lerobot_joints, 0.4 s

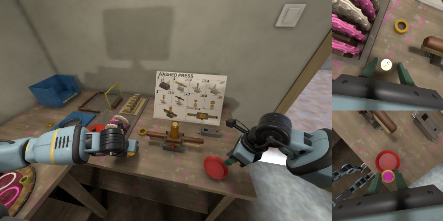R joints 81 45 -61 113 -108 88 1, 478 -174 921, 13 22 -97, 86 -51 0, 35. L joints 84 53 -84 117 -140 73 75, 505 248 843, 47 4 -88, 9 -100 1, 54. Torso joints 444. Base. Camera 177 15 1369, 77 14 -63, 18 -98 0
{"right_j1.pos": 81.0, "right_j2.pos": 44.9, "right_j3.pos": -61.1, "right_j4.pos": 112.9, "right_j5.pos": -108.3, "right_j6.pos": 88.2, "right_j7.pos": 0.9, "right_grip.pos": 32, "left_j1.pos": 84.2, "left_j2.pos": 53.3, "left_j3.pos": -84.4, "left_j4.pos": 116.9, "left_j5.pos": -139.9, "left_j6.pos": 73.4, "left_j7.pos": 75.3, "left_grip.pos": 49, "t1.pos": 444.2, "forward.pos": 0.0, "left.pos": 0.0, "turn_left.pos": 0.0}

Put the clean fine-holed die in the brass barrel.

{"right_j1.pos": 81.0, "right_j2.pos": 44.7, "right_j3.pos": -61.1, "right_j4.pos": 112.7, "right_j5.pos": -108.2, "right_j6.pos": 88.2, "right_j7.pos": 0.8, "right_grip.pos": 20, "left_j1.pos": 83.8, "left_j2.pos": 53.2, "left_j3.pos": -84.5, "left_j4.pos": 116.5, "left_j5.pos": -140.4, "left_j6.pos": 73.0, "left_j7.pos": 75.4, "left_grip.pos": 49, "t1.pos": 444.2, "forward.pos": 0.0, "left.pos": 0.0, "turn_left.pos": 0.0}
